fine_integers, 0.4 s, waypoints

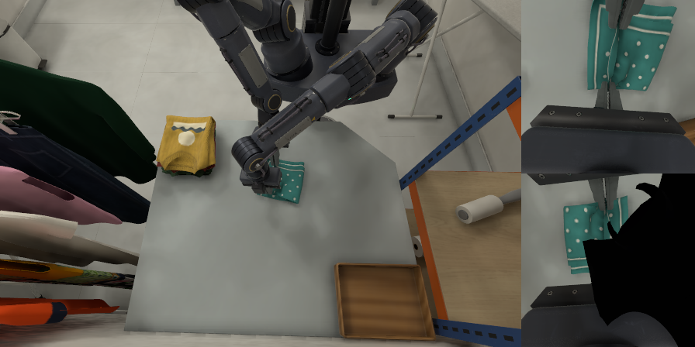R 404 -187 32, 41 14 -90, -16 -96 -22, 3. L 506 -207 29, 3 22 -98, 15 96 22, 2. Base. Camera 817 -208 817, -42 -3 -91, -3 100 -2
40409,-18695,3165,-28842,2939,-5931,325,50650,-20749,2889,2440,31013,3468,233,0,0,0

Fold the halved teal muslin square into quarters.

40325,-19702,3097,-29341,2983,-5905,0,50607,-21736,2808,2713,31062,2651,462,0,-8,-3
